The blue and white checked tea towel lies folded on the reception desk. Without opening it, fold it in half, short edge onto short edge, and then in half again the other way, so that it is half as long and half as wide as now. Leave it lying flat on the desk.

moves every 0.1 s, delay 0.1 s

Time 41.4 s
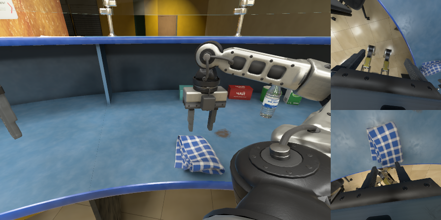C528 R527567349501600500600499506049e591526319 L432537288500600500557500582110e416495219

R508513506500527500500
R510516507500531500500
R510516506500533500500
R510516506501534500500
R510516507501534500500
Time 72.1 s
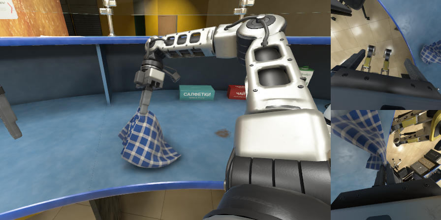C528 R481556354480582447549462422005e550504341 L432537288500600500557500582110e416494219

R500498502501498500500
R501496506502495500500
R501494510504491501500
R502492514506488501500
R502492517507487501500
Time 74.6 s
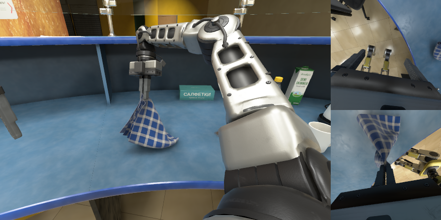C528 R480554377494592461589487457005e530504343 L432537288500600500557500582110e416494219

R509484497497502501500
R513477494496503501500
R516472492495504502500
R520470490494504502500
R525473488494504502500
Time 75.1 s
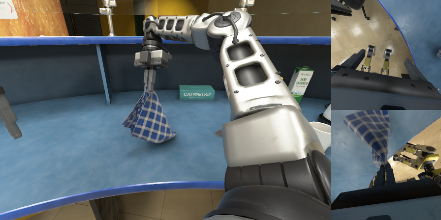C528 R486544374490589456587486453005e536502342 L432537288500600500557500582110e416494219

R528479485495504502500
R531486482496506500500
R532493481497508499500
R533498480498507499500e543510488
R533499480499506498500e539507484
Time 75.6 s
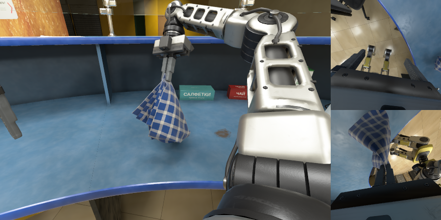C528 R502534366483585450582484445005e555504339 L432537288500600500557500582110e416494219

R533499479499506498500e536505481
R533500480498505498500e534504478
R534500480498505499500e531500476
R533500480499506499500e528493471
R532500481499506498500e522484466
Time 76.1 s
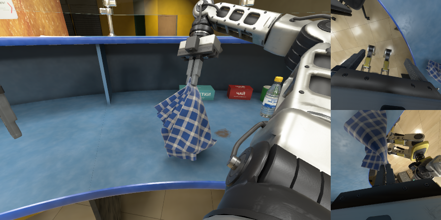C528 R520534355480584450575481437005e575507328 L432537288500600500557500582110e416494219

R529499483499505498500e515478466
R524499486499504499500e509480470
R518499489499503499500e505484477
R512499494e503490485
R507500497500501500500
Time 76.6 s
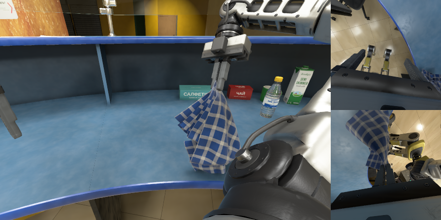C528 R534534346477584451569478431005e583498312 L432537288500600500557500582110e416494219

R503500498500501500500
hold
hold
hold
hold
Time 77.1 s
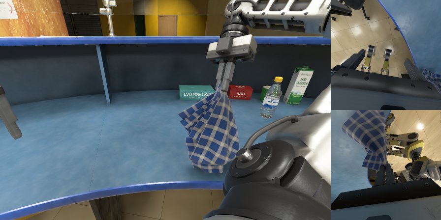C528 R536534345477584451568478430005e584497310 L432537288500600500557500582110e416494219

hold
hold
hold
hold
hold
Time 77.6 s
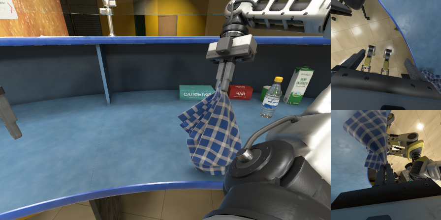C528 R536534345477584451568478430005e584497310 L432537288500600500557500582110e416494219

hold
hold
hold
hold
hold
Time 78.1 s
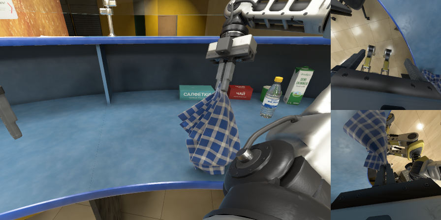C528 R536534345477584451568478430005e584497310 L432537288500600500557500582110e416494219

hold
hold
hold
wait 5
R495503501500501499500
R489508503500502498500
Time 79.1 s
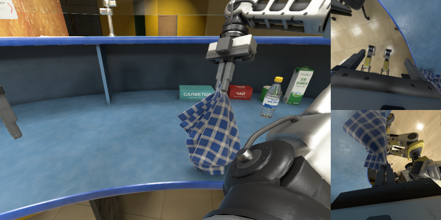C528 R536534345477584451568478430005e584497310 L432537288500600500557500582110e416494219

R479514505499502496500
R471520507499502495500
R466523508499502494500
R464523508499503494500e478499523
R464523507500503494500e475497522
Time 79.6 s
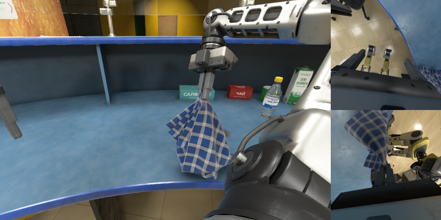C528 R522544348483585450563470428005e575497321 L432537288500600500557500582110e416494219

R464522507501503493500e472498522
R463522508501503493500e468498522
R463522509501503493500e464497521
R464522509501503493500e460496520
R465522511501503493500e456497518
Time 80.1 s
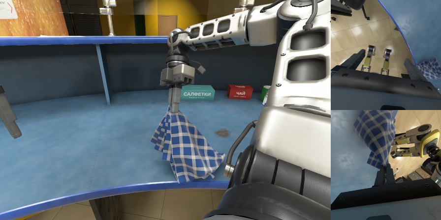C528 R504555352492587451555463425004e561496331 L432537288500600500557500582110e417494219

R468523518502504494500
R472523526504504495500
R477523532505505496500
R481523535506505497500
R485523537507505497500
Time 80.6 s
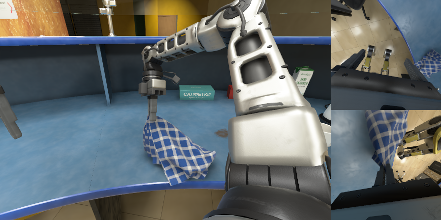C528 R487568363499589455546461420004e537498340 L432537288500600500557500582110e416494219

R486523537508505496500
R487526536510508497500
R490528534512511497500
R493529532514512497500
R494529529515512497500e490511503
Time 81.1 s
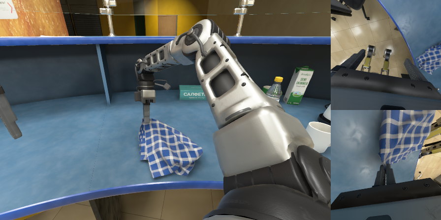C528 R479584384500596472529474408004e520509345 L432537288500600500557500582110e416494219

R495526525513511497500e492512503
R497522522511510498500
R498516516508507498500
R499509509505504499500
R499504504
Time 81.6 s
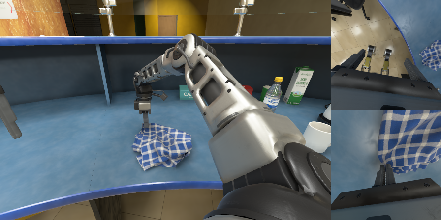C528 R477596395501600492512492401004e516514346 L432537288500600500557500582110e416494219

R500502501501500500500
hold
R500500500
R499500500
R495500497501498501500
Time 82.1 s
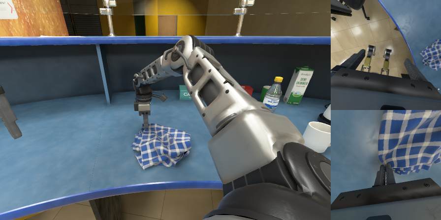C528 R477597396501600493511493401004e515514346 L432537288500600500557500582110e416494219

R490500494502495502500
R483500489504490503500e504493498
R475500485506486505500e505491498
R471500483507485506500e503490497
R469500482507484506500e503494498
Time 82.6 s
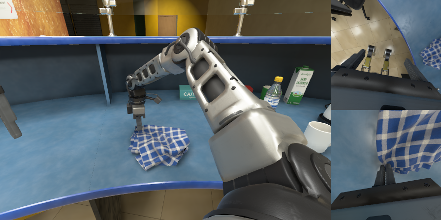C528 R468597390496600500528501404004e517511345 L432537288500600500557500582110e416494219

R469500481507483506500e500495498
R469500481507483506500e497494497
R469500481507484506500e497498499
R468500481506484506500e497501500
R467500480505484506500e494503500
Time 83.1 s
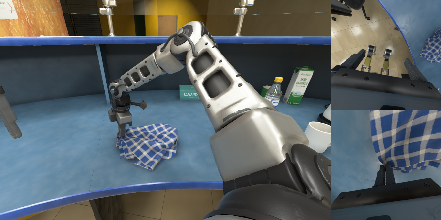C528 R451596380483598510555518419004e516508343 L432537288500600500557500582110e416494219

R465500478503485507500e491503499
R465501478502485508500
R464501478502485508500
R464501478502485508500
R465500478502485508500
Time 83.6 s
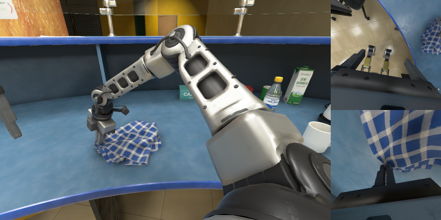C528 R432596367467594509573531439004e511509343 L432537288500600500557500582110e416494219

R469501480502487507500
R473501483501489506500
R481500488501492504500
R489500493501495503500
R494500496
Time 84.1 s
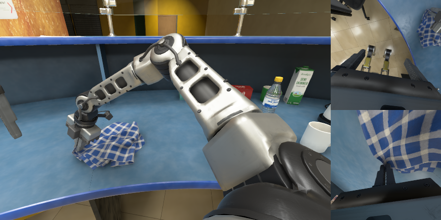C528 R418596358456590503580541456004e504513342 L432537288500600500557500582110e416494219

hold
hold
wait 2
R500500500500500500540
R500500500500500500540
R500500500500500500540
